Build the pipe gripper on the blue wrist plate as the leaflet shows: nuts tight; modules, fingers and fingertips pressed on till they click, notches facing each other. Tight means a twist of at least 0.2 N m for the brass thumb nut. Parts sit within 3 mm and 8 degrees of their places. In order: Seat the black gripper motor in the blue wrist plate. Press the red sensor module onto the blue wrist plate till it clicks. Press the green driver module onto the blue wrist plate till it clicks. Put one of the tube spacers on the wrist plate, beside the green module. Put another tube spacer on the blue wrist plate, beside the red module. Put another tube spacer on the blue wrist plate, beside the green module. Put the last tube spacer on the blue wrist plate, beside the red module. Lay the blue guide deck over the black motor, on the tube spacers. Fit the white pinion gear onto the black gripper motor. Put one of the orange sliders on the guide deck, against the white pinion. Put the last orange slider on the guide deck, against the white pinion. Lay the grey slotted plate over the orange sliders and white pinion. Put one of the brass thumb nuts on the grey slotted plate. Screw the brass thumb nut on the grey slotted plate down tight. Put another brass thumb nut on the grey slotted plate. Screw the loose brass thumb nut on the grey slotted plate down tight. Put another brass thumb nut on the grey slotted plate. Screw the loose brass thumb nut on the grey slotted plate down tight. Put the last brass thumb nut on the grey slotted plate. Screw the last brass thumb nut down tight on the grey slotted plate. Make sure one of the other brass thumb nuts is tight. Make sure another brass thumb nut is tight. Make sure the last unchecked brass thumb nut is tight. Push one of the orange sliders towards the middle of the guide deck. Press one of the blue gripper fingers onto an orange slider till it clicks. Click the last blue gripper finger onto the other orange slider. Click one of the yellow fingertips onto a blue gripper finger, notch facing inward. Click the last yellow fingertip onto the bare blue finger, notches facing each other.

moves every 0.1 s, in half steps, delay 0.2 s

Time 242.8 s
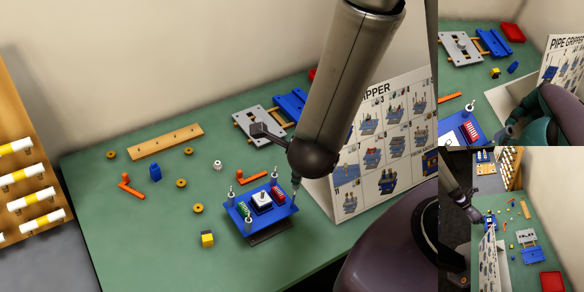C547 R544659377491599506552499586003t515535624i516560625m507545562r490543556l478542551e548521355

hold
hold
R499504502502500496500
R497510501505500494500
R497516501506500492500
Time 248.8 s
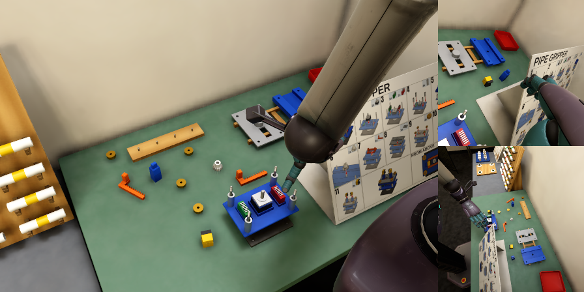C547 R544648378495600508552496585096t515465607i521630608m504630609r487629606l469624584e557513345

R503394499t500508506i500495504m500494504l501496504
R505372504t500505503i500496502m500495503r500496503l500495504
R507362514t500504502i500497501
R511382540t500502501i500496501m500499500
R518422576t500507502i499491504m500495502
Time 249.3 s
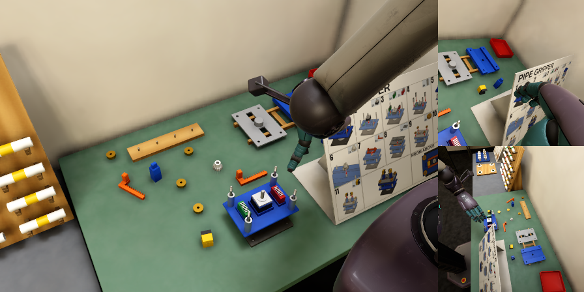C547 R544631378495600508552496585096t515478618i521614620m504614621r487615617l472612597e572506333

R526470608498502499500t500497499i500501500m500500501
R528510629498504499500t500504501i500501500m500499500
R530538634498508499500t500498499i500505498m500502499
R530552634499514497500i500502499
R531562632499518497500
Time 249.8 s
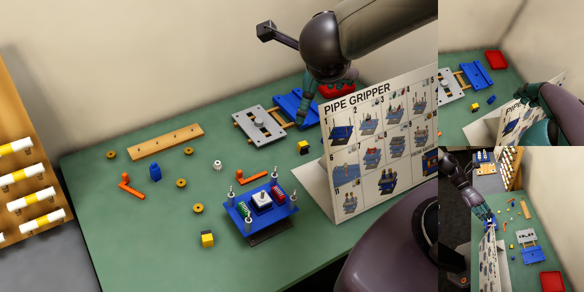C547 R547620395495600507553497585096t515482620i521611621m504612622r488614618l472611598e582504324

R530568629499520497500t500499500
R531576628498522499500
R529580622498522499500
R528586618498522499500
R527590615498522499500
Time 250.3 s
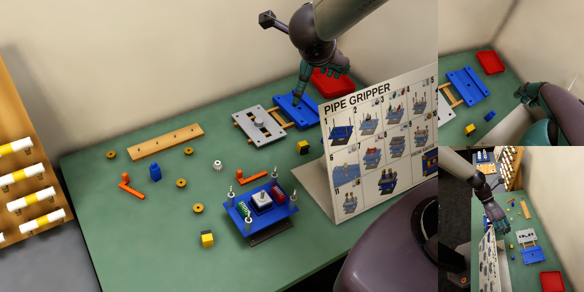C547 R553632421497600505563498578096t515481619i521613620m504613621r488614618l472611598e571510348

R526594613498522499500
R525598610498522499500
R525602605498522499500
R524604603498522499500
R523606600498522499500
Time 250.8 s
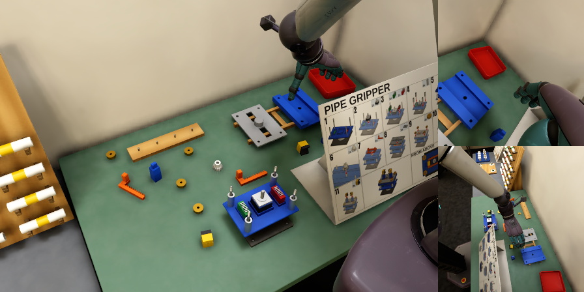C547 R558650443499600503574499568096t515481619i521613620m504613621r488614618l472611598e564526372

R523606600498522499500
R523604600498522499500
R523604600498522499500
R521596586498520499500
R515586564500516500500
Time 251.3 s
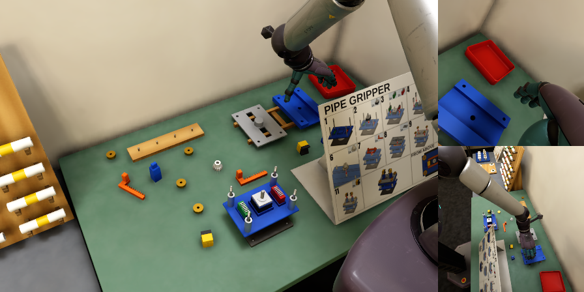C547 R562671464500600501583500556096t515481619i521613620m504613621r488614618l472611598e563549391

R511564540500510500500
R505538518
hold
hold
hold
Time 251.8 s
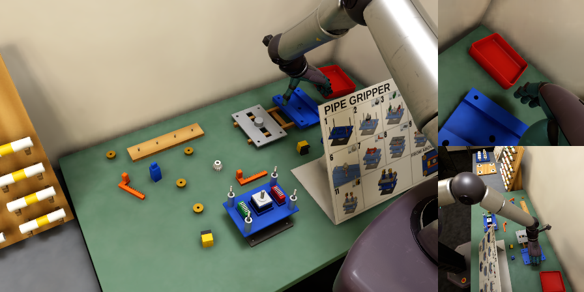C547 R565685475500600499588500548096t515481619i521613620m504613621r488614618l472611598e565570400

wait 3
R499498497
hold
hold
R499512497
R497526497t500501501m500501500r500498501l500498501
R497542497502500501500t500506502i500497501m500499500
R499546497t500502501i500498501m500498501l500499501
